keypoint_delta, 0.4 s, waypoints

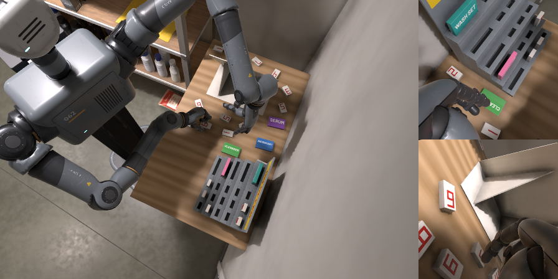R -18 1076 427, 52 83 -22, 52 -10 85, 25, tips 16 18 123, 26 75 124, 6 43 75, -13 40 67. L 90 911 382, -59 74 31, -44 -62 65, 96, tips 17 13 122, 29 -106 123, 6 -107 125, -18 -107 121. Base. Camera 1145, 0 95 31, 100 0 0

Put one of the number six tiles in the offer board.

R494514516492509517487509510t500501500i500500500m500500500r500499499 L500500500 B500500500
